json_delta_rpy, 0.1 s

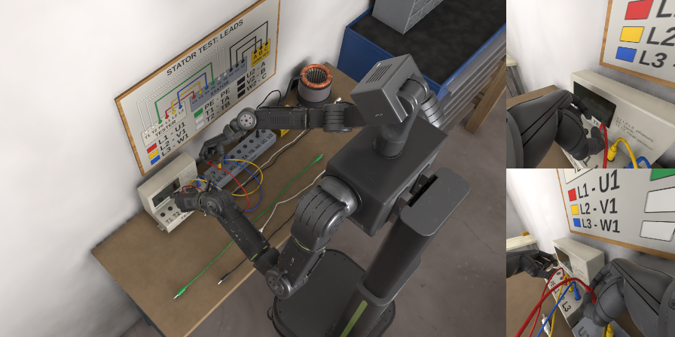R 545 160 967, -36 62 -69, 87 50 0, 0, tips 16 30 90, 15 48 91, 5 38 53, -8 36 47, -19 35 42. L 537 289 952, 62 -35 -70, -49 -87 0, 9, tips 17 -24 90, 15 -54 92, 5 -37 55, -8 -35 49, -18 -34 44. Base. Camera -180 704 2383, 37 -38 -85, -72 -70 1

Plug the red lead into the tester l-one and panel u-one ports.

{"right": {"position": {"x": 0.4, "y": -0.1, "z": -3.3}}, "left": {"position": {"x": -11.4, "y": -2.6, "z": 16.6}, "rotation": {"roll": 0.1, "pitch": 0.0, "yaw": -2.4}, "middle": {"middle_x": 0.0, "middle_y": 0.7, "middle_z": 2.6}, "little": {"little_x": 0.9, "little_y": 0.9, "little_z": 2.3}}}
